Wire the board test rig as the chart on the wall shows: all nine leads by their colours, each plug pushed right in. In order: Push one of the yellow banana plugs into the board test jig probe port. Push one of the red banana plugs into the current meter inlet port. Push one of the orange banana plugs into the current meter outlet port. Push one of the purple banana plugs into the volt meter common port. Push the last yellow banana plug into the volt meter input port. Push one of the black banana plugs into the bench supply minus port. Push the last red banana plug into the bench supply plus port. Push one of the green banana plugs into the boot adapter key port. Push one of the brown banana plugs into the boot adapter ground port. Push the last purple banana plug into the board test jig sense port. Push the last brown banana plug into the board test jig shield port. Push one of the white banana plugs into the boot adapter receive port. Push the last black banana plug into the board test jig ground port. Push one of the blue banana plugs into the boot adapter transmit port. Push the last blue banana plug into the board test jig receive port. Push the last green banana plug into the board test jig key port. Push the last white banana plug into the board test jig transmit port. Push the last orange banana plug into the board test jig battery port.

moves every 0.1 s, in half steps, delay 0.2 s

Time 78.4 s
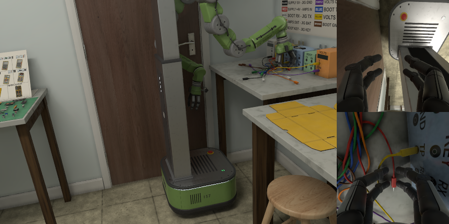C521 R666609683518598501598482502015t519484646i518515646m482516646r482484646e584569657 L526676739476597496518500402050t518533646i518467646m482467646r482533646e485563740

R492502497501506523500
R492500497501504517500
R495500498500502509500
Rm500499500
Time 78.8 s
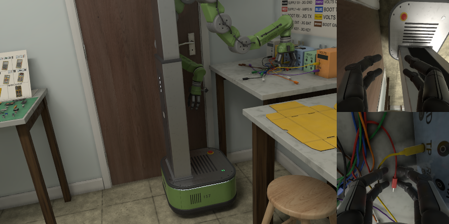C521 R664610683502600500600498498018t519483646i518517646m482518647r482484647e591565658 L526676739476597496518500402050t518533646i518467646m482467646r482533646e485563740

hold
hold
R501500508t500504500i500495500m500494500r500505500
R504502514
R503502507t500504500i500495500m500495500r500505500
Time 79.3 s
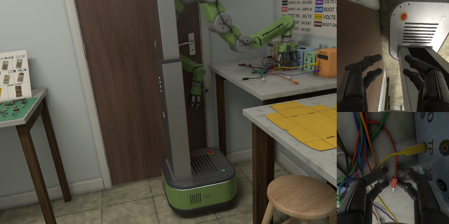C521 R663610683500600500600500497018t519483646i518517646m482517647r482483647e592564659 L526676739476597496518500402050t518533646i518467646m482467646r482533646e485563740

R500504496t500504500i500495500m500499500
Rt500504500i500495500r500501500
R499506494t500504501i500495500
Rt500504501i500495500
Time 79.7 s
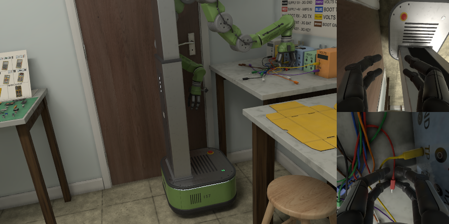C521 R664610684500600500600500497009t519488646i518512647m482512647r482486647e593564659 L526676739476597496518500402050t518533646i518467646m482467646r482533646e485563740

Rt500505500i500495500
Rt500506500i500494500
Rt500507499i500493499
R497508497t500504498i500497498m500498499r500503499
